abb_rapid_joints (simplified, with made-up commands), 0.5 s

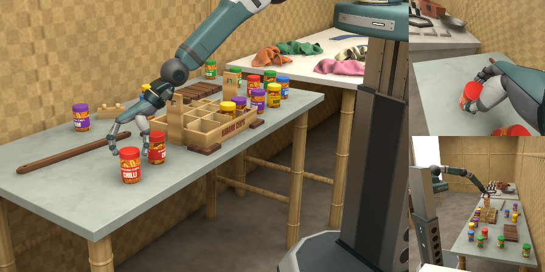R joints 7 91 41 6 31, 822 -58 87, 18 29 -94, 86 -51 0, 60, tips 15 9 125, 22 84 125, 4 84 125. Torso joints 829. Base. Camera 1158 1019 572, -43 -83 -37, -89 46 -1
MoveAbsJ [6.7,91.1,41.3,6.3,31.0], v10, fine, tool0;
g_MoveTo 60.3;
Set_thumb [14.9,9.1,124.6];
Set_index [21.6,84.4,125.4];
Set_middle [4.4,84.4,125.2];
Set_torso [829.4];
Set_base [0.0,0.0,0.0];

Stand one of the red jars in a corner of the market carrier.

g_MoveTo 35.0;
Set_thumb [15.0,16.0,124.6];
Set_index [20.9,75.9,125.4];
Set_middle [3.9,78.0,124.9];
